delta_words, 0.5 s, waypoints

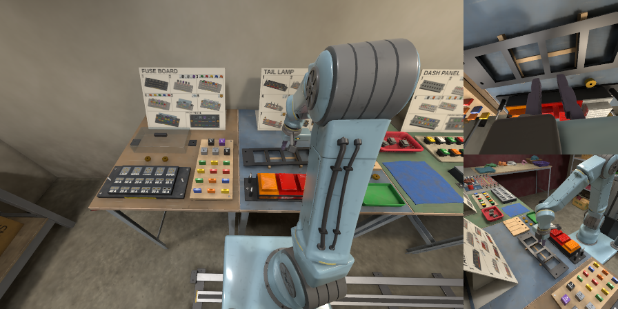R 223 488 465, -1 100 0, 100 1 3, 24. Base. Camera 575, 0 75 66, 100 0 0

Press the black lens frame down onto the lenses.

R right 4 down 57 away 9 tipaway 0 B500500500
